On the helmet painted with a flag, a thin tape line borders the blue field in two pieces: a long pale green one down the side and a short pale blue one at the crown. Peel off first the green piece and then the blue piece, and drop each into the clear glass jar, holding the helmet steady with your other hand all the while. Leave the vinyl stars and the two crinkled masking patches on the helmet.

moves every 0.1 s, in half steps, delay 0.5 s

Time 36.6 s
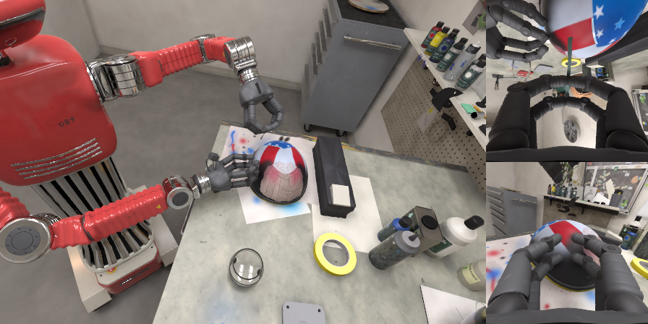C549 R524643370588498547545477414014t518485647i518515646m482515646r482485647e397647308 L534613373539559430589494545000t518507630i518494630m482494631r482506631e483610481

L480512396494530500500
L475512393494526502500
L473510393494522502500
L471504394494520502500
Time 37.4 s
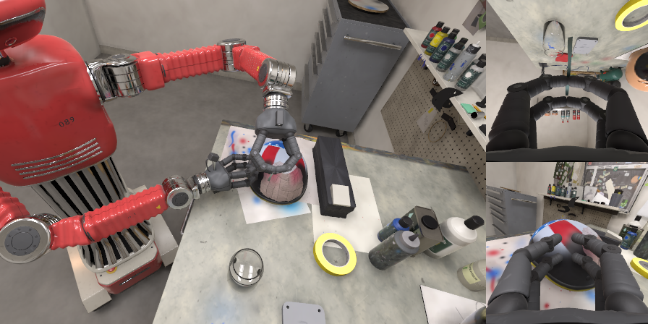C549 R524643369589498546545477414014t518485647i518515646m482515646r482485647e397647308 L529608328498553415600500497000t518507630i518494630m482494631r482506631e506601451

L480562433498508499500
L487572460498506501500
L495564483
L499552498
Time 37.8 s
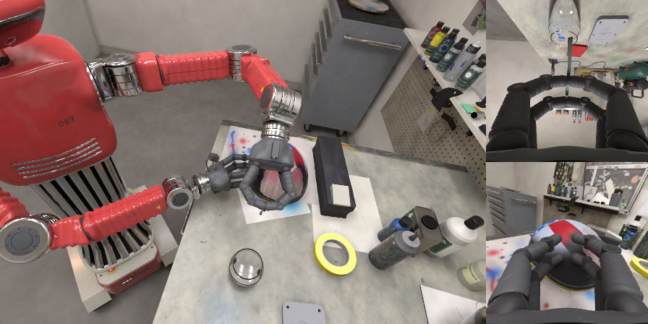C549 R524643369589498546545477414014t518485647i518515646m482515647r482485647e397647308 L522610306487550415599500485000t518507630i518494630m482494631r482506631e512598432

Rm500501500 L499536502
L499518502
hold
L501498502
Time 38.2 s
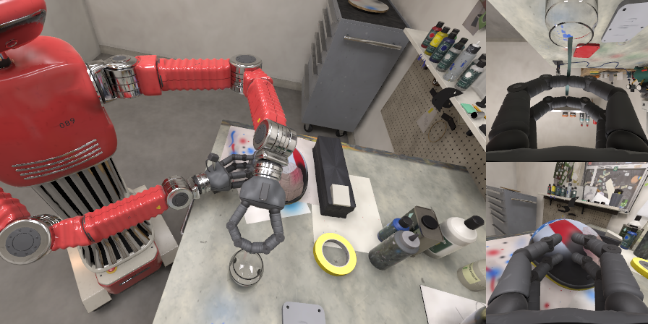C549 R524643369589498546545477414014t518485647i518515646m482515647r482485647e398647308 L518623293482549415598500479000t518507630i518494630m482494631r482506631e514602424

hold
Lt500498499
L499496502t500500499i500500498m500502498r500498498
R501500502 Lt500505500i500494500m500495499r500505499
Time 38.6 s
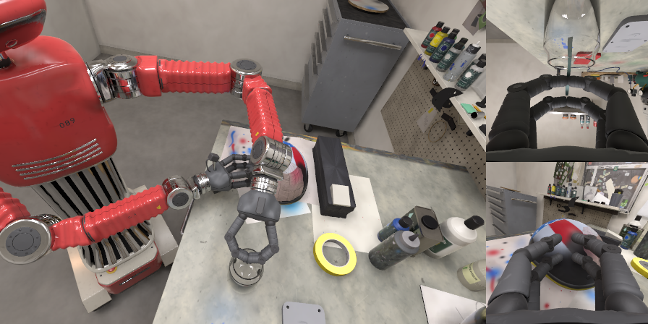C549 R524643369589498547545477414014t518485647i518515646m482515647r482485647e398647308 L517630293482549415598500480000t518507630i518494630m482494631r482506631e514604424

Rm500499500 Lt500508502i500490501m500491500r500510500
R499502502 Lt500508501m500491500
Lm500494501
R501500502
hold
